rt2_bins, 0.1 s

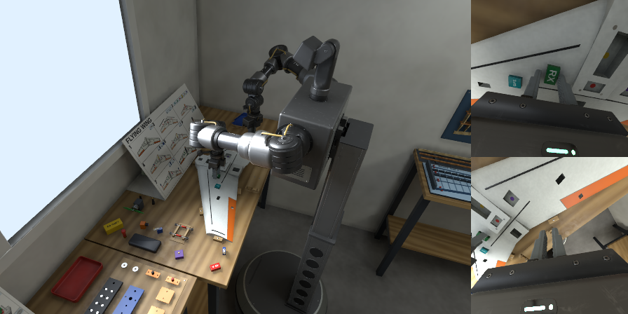R 402 -287 171, 0 0 -100, -37 -93 0, 12. L 478 -27 51, 0 0 -100, 16 -99 0, 33. Base. Camera -103 1012 1116, 33 -71 -62, -89 -45 4

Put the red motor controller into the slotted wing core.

0 128 128 128 128 128 128 228 121 142 132 129 131 134 154 128 128 128
